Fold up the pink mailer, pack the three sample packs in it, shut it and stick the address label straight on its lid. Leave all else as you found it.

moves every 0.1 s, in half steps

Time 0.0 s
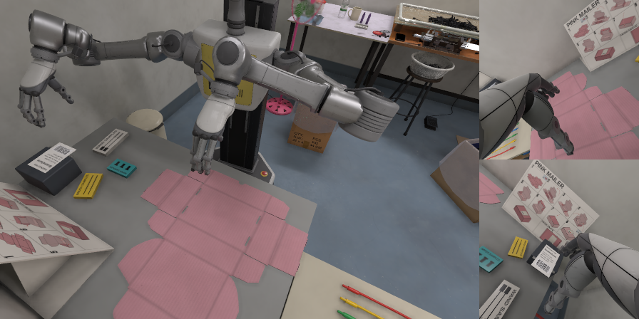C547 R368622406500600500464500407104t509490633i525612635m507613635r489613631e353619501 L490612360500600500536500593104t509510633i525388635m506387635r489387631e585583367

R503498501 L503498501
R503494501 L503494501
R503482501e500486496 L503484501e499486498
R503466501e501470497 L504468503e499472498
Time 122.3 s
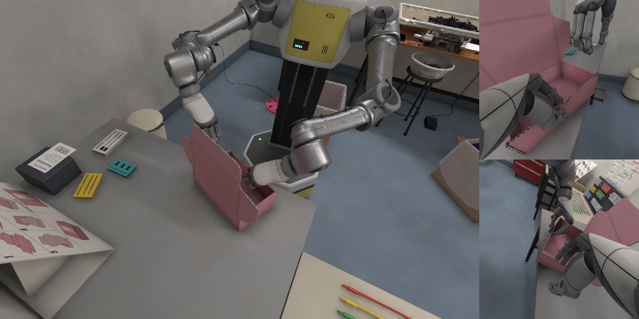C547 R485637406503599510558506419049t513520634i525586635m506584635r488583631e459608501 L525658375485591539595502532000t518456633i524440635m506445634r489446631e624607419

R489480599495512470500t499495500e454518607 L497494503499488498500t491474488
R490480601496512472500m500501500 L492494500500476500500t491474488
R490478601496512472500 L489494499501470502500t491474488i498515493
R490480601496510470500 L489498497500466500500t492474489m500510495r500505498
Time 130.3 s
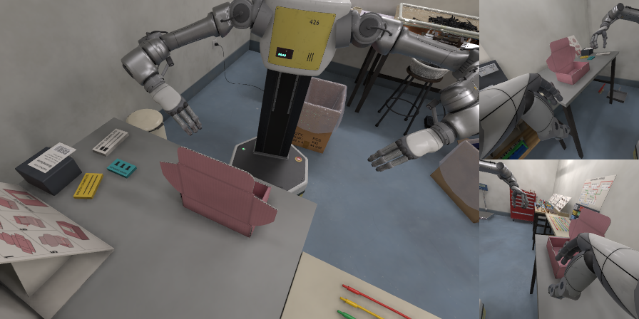C547 R472629408542591504553479418053t513516634i525586635m506586635r488586631e422612509 L619629376463591521582521554054t513484634i525414636m506414635r489414631e712586448

hold
hold
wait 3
Rt499493501i500510499m500504500r500501500
Rt496476500i500523496m500520498r500511499
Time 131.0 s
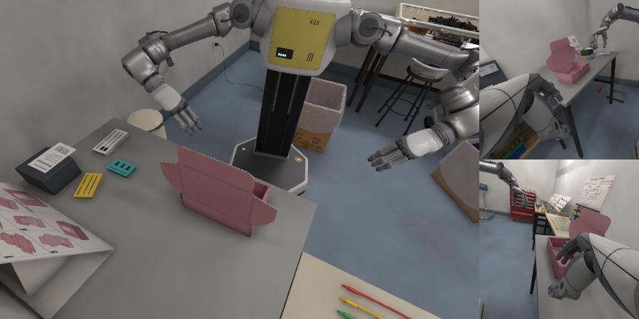C547 R472629408542591504553479418060t512513634i525591635m506588635r488586631e422612509 L619629376463591521582521553054t513484634i525414636m506414635r489414631e712586448

Rt494458491i500541487m500539489r500529495
Rt495457484i500544480m500544483r500547484
Rt496468482m500536481r501544480
Ri500518487r501527484
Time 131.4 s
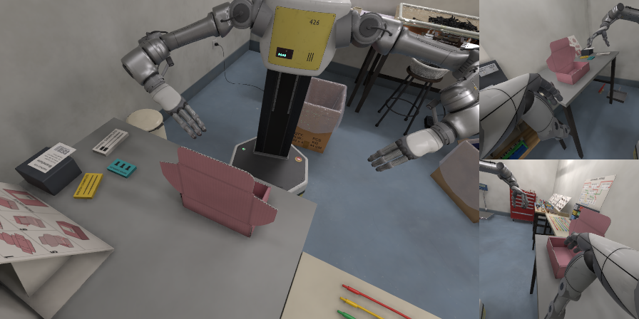C547 R472629408542591504553479418104t507472625i525635618m506633620r488630618e422612509 L619629376463591521582521553054t513484634i525414636m506414635r489414631e712586448

Rm500510492
Rt500496496r500505496
hold
R497498503t500500499i500498502m500498502r500498502
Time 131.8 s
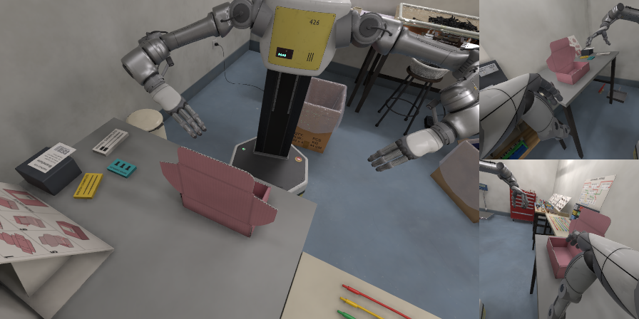C547 R472629408542591504553479418104t506461615i525643612m507643612r489643609e422612509 L619629376463591521582521554054t513484634i525414636m506414635r489414631e712586448

R487502504500504503500t500503501i500495505m500495505r500495505
R472506506502510507500t500503502r500494505
R449510512503520511500t500504503i500495505m500495505r500496503
R430514516503526514500t500503502i500499501m500499500
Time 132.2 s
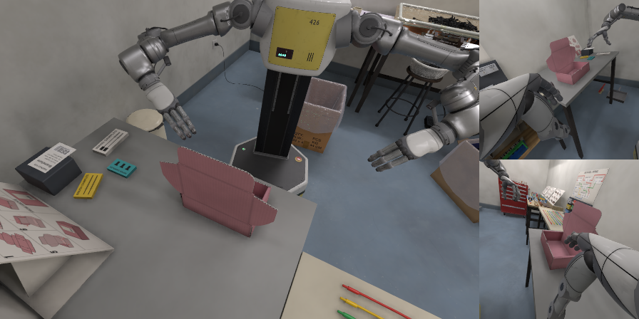C547 R463631409536593502545484412104t506465618i525637617m507637618r489636614e421610513 L619630376463591521582521553054t513484634i525414636m506414635r489414631e712586448

R421518519503528517500t499507504i500497501m500499500
R418520519502528518500t500500499i500499501m500500501
R418518516502530518500t499503502i500497503m500498502
R418520516505530518500t500498499i500500501m500499502
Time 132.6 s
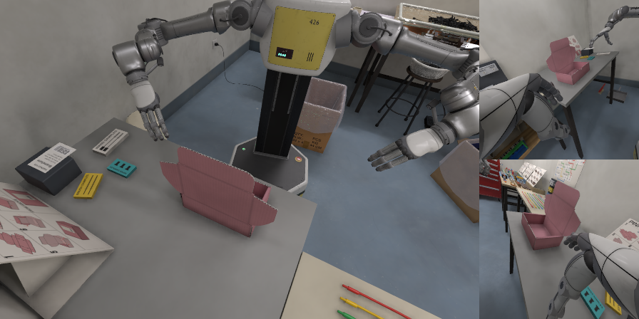C547 R445636412524597497526491404104t506468620i525635619m507636619r489636615e419605523 L619629376463591521582521554054t513484634i525414636m506414635r489414631e712586448

R418520516505530518500
R420518514503530520500
R418518516503528520500t500499499
R418520516503528520500
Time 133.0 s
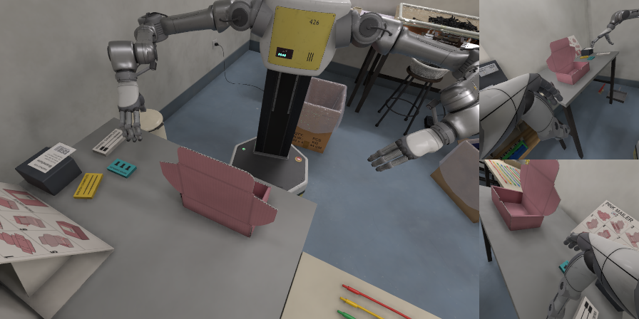C547 R426640416511599496505496400104t506467619i525635619m507636619r489636615e419601530 L619629376463591521582521554054t513484634i525414636m506414635r489414631e712586448

R418520516503530520500
R420520514505530518500
R420520514505530518500
R420520514503530520500
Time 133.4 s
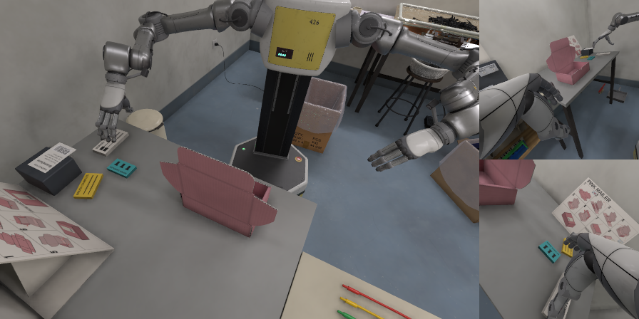C547 R410644418499600498486498401104t506466618i525635619m507636619r489636615e419601532 L619629376463591521582521554054t513484634i525414636m506414635r489414631e712586448

R420522514503530520500
R424520513502528518500
R442514511503522514500
R463508509502514510500
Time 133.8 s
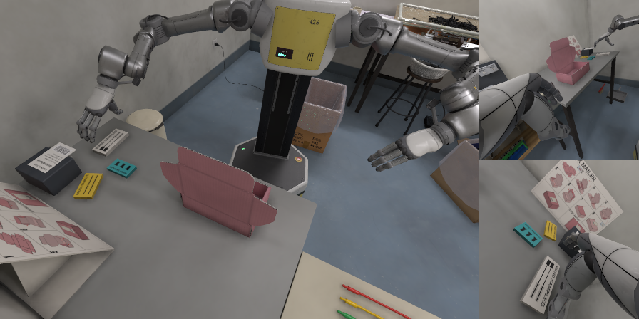C547 R392649421486599503466498406104t506466618i525635619m507636619r489636615e420604532 L619629376463591521582521554054t513484634i525414636m506414635r489414631e712586448

R483502503502506507500
R496500502
hold
hold
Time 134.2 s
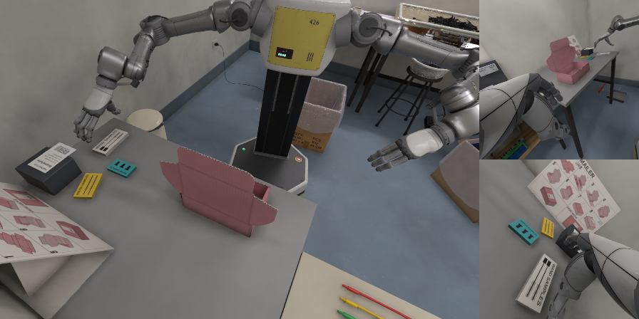C547 R391649421484599503464497407104t506466618i525635619m507636619r489636615e420604531 L619629376463591521582521553054t513484634i525414636m506414635r489414631e712586448

R501510501
R501526501
R501544501
R501556501t500502502i500498502m500498502r500499501
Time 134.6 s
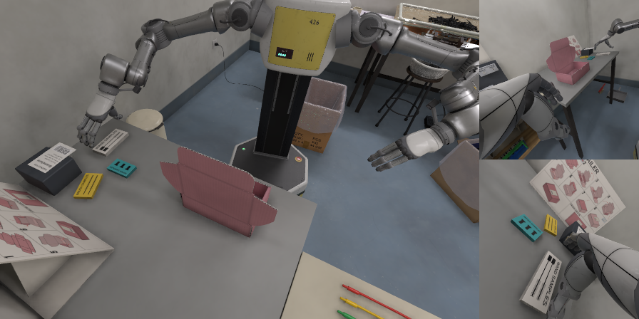C547 R391657421485599503464498407104t506466618i525635619m507636619r489636615e421608531 L619629376463591521582521554054t513484634i525414636m506414635r489414631e712586448

R501556501t500503505r500496504
R501546499t500504503i500497502m500498501
R501532499t500501501m500498501r499500500
R501524501t500502501i500498501r499499501
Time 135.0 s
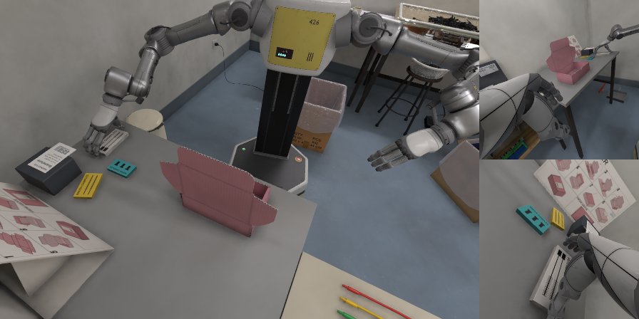C547 R391666421485599503464498407104t506469622i525632621m507633621r489633617e423614530 L619629376463591521582521553054t513484634i525414636m506414635r489414631e712586448

R500514503t499507504i500496502m500497501
R501508504t499511506i500494503m500497501
R501502501t500499500i500501500m500501500r500498501
Rt499501500i500501499m500501500r500495504
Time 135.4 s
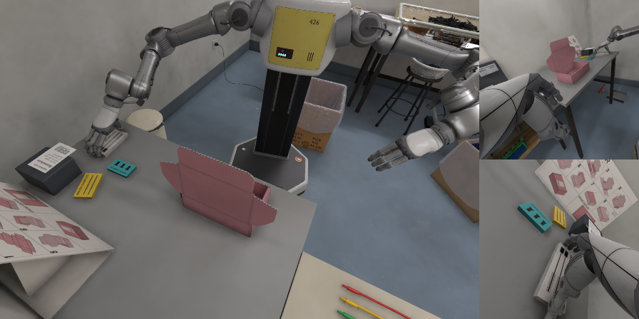C547 R391668421484599503464498407104t507474625i525630623m506632622r488631619e424616530 L619629377463591521582521553054t513484634i525414636m506414635r489414631e712586448

Rt499500499i500501499m500501500
Rt500497499i500500501m500499501r500500501
Rt500501500i500497504m500495504r500499501
Rt500503500i500493506m500492506r500495503
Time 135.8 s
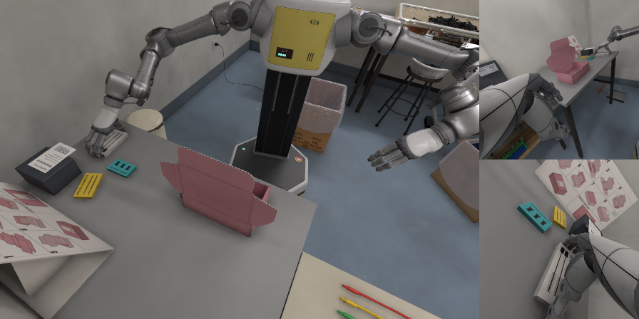C547 R391668421484599503464498407104t507475626i525629624m506629624r488629622e424616530 L619629376463591521582521553054t513484634i525414636m506414635r489414631e712586448

Rt501508503i500490508m500490508r500491506
Rt501506502i500493504m500490507r500495504
Rt500501500i500499500m500495503r500496503
Rt500502501i500494503m500499500r500499500
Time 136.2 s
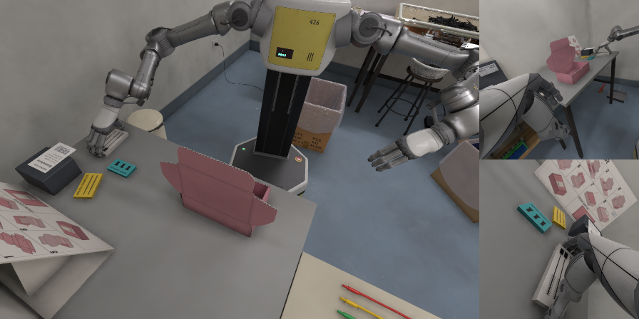C547 R391668421484599503464497407104t507478627i525623629m506622631r488622626e424616530 L619629376463591521582521554054t513484634i525414636m506414635r489414631e712586448

Rt500510504i500491504m500497500r500497501
R500500503500498500500t499518506i500486506m500494501r500497501
Rt500522506i499485505
Rt499522506
Rt499521505r500497501
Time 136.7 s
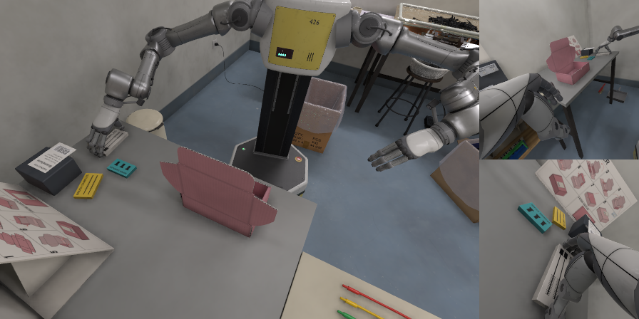C547 R391668421484599503465497406104t508480627i525622630m506621631r488621627e424616530 L619629376463591521582521553054t513484634i525414636m506414635r489414631e712586448

Rt499520505m500495500
Rt499520505
Rt499520505
Rt499520505m500495501
Rt499520505
R501500501t499520505
R501496501t499520505
R501490501t499520505i500487504
R501476501t499519505
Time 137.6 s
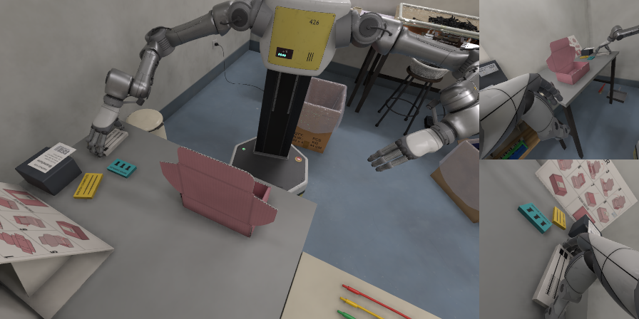C547 R391667421484599503465497406104t508481628i525622630m506621630r488621627e423615530 L619629376463591521582521554054t513484634i525414636m506414635r489414631e712586448

R501460501t499519505
R500442503t499519505
R501428501t499520505
R511420497500496500500t499520505
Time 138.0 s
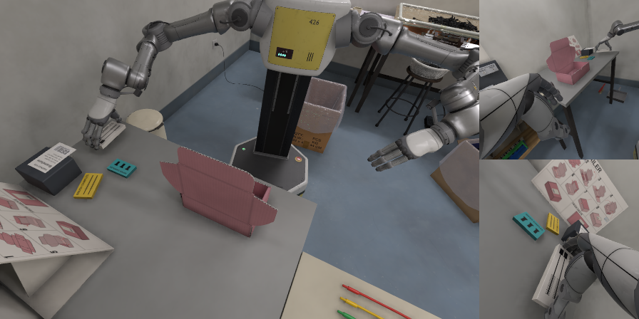C547 R391656421484599503465497406104t508480628i525621630m507621630r489621627e421609531 L619629376463591521582521553054t513484634i525414636m506414635r489414631e712586448

R527426490500492500500t499520505
R553450476500482500500t499520505
R577478463500472500500t499520505i499487504
R591494457501466499500t499520505
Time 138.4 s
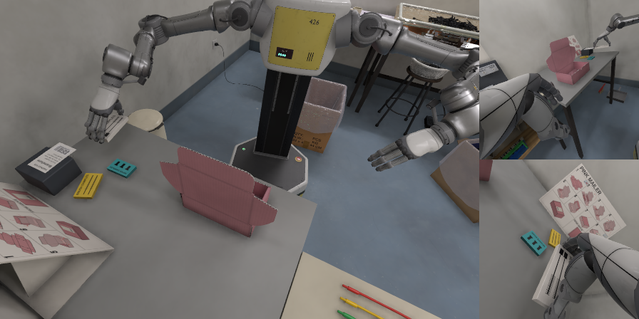C547 R402645415483599501478497403104t508480628i525621630m507621630r489621627e419603528 L619629376463591521582521554054t513484634i525414636m506414635r489414631e712586448

R595498456500464497500t499520505
R595498456499464499500t499520505
R595500456499466499500t499520505
R595500456499466499500t499520505
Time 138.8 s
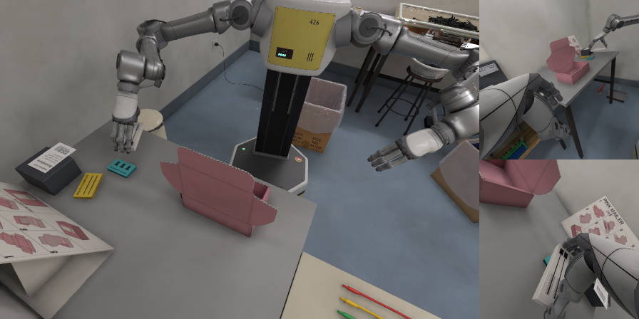C547 R419645407484599497501497400104t508480628i525621630m507621630r489621627e420606519 L619629376464591521582521553054t513484634i525414636m506414635r489414631e712586448

R595500456499464499500t499520505m500494501
R595498456499464499500t499520505
R597498457499464499500t498520505
R595498456499464499500t498520505
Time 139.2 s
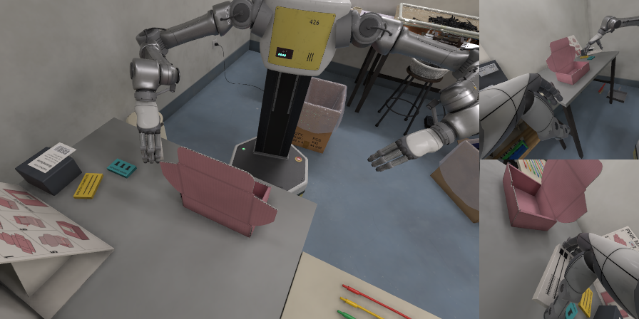C547 R443646395485599493531497405104t508480628i525621630m507621630r489621627e422609507 L619629376464591521582521553054t513484634i525414636m506414635r489414631e712586448

R595500456500464497500t498520505
R595500456500466497500t498520505
R595500456499466499500t498520505i499488504
R592498456499464499500t498520505
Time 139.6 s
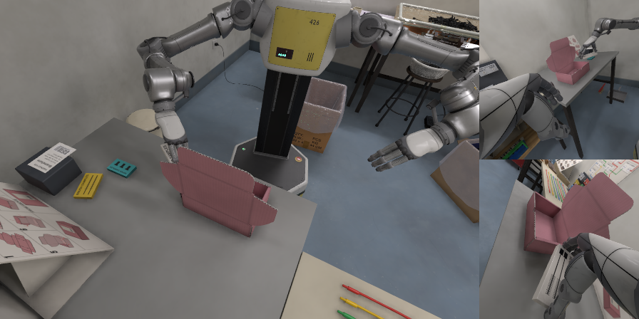C547 R464646385488599489555497416104t508480628i525621630m507621630r489621627e426613492 L619629376464591521582521553054t513484634i525414636m506414635r489414631e712586448

R592498456499464499500t498520505
R594498457500466500500t498520505
R594498457500466500500t498520505
R592498456499466499500t498520505
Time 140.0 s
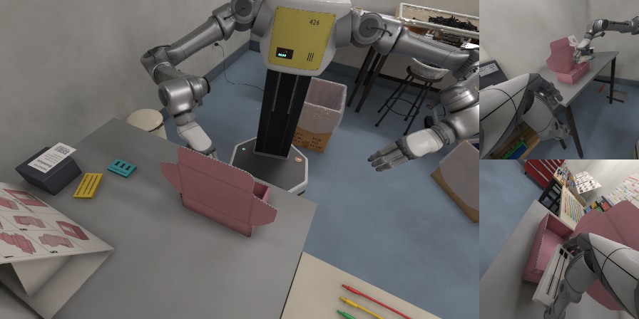C547 R485646375491599487575498434104t508480628i525621630m507621630r489621627e434614474 L619629376464591521582521553054t513484634i525414636m506414635r489414631e712586448

R590500459499466499500t498520505
R578508464499470499500t498520505
R563518469499476499500t498520505
R542534477499484499500t498520505
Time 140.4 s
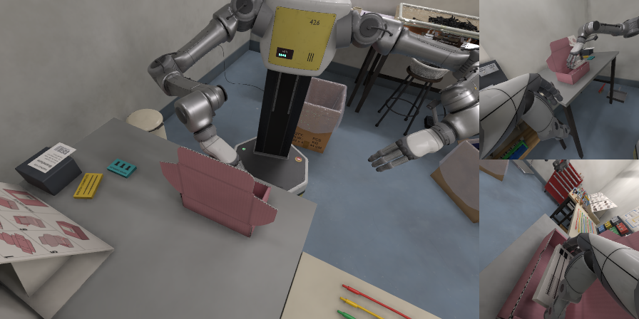C547 R501648367494599485587498451104t508480628i525621630m507621630r489621627e444615460 L620630376463591521582521553054t513484634i525414636m506414635r489414631e712586448

R524548487499490499500t498520505
R508556494t498520505r501498501
R500558497t498520505
R497550500t498520505
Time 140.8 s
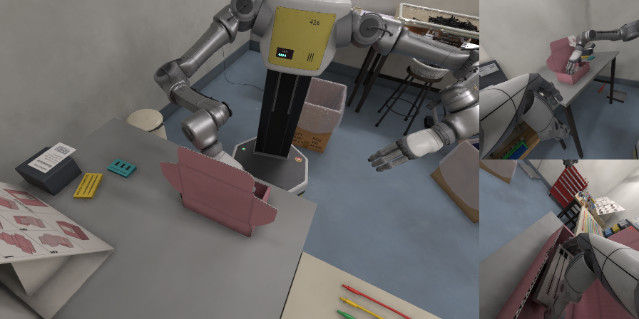C547 R506661363496599485590497457104t508480628i525621630m507621630r489621627e449620459 L620629376463591521582521553054t513484634i525414636m506414635r489414631e712585448

R499538501t498520505r500497501
R499524501t498520505
R497512503t498520505
R497504503t498520505
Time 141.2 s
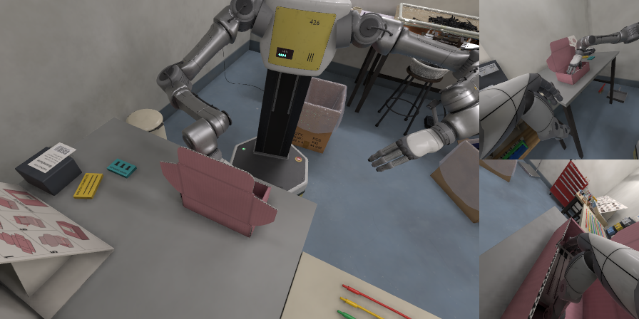C547 R506667363496599485590497457104t508480628i525621630m507621630r489621627e450623460 L620630376463591521582521554054t513484634i525414636m506414635r489414631e712585448

Rt498520505
Rt498520505
Rt498520505
Rt499515504i499491503m500495501r500498501
Rt500505501i500497501m500498500r500499500
Rt500499500i500501500m500501500r500501500
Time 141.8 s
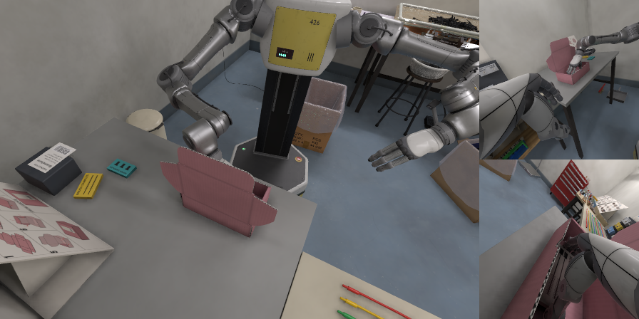C547 R505667363496599485590497457104t508481628i525622629m507621630r489622627e450623459 L620630376463591521582521554054t513484634i525414636m506414635r489414631e712586448

Rr500501499
Rt500498499i500499500m500500499
Ri500499499m500500498r500501499
Rt500497499i500501498m500503497r500503498
